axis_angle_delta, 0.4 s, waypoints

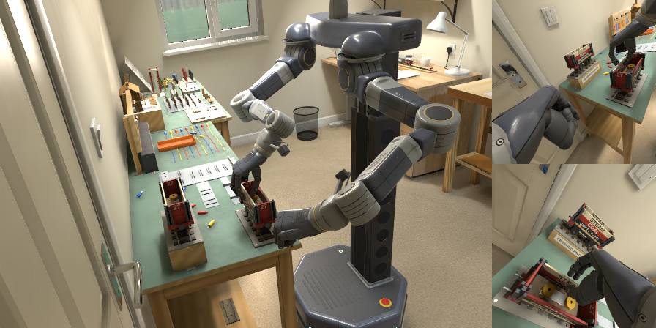R 452 181 127, 7 -3 -100, 100 -1 7, 16, tips 15 32 124, 23 62 126, 7 63 126, -10 40 64, -21 39 58. L 432 469 145, 2 -39 -92, -84 49 -23, 0, tips 21 -44 81, 17 -48 125, 6 -44 74, -10 -40 66, -22 -39 60. Base. Camera 692 1175 719, -22 -87 -43, -95 29 -11

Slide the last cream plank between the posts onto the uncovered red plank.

right position: 0.0 -0.3 2.6; gripper: 1.6; thumb: 0.0 -0.1 0.0; index: 0.0 0.0 0.0; middle: 0.0 0.0 0.0; ring: 0.0 0.0 0.2; little: 0.0 0.0 0.2
left position: 0.0 0.0 0.0; thumb: 0.0 0.0 0.0; index: 0.0 0.0 0.0; middle: 0.0 0.0 0.0; ring: 0.1 0.0 0.0; little: 0.0 0.0 0.0
base: 0.0 0.0 0.0
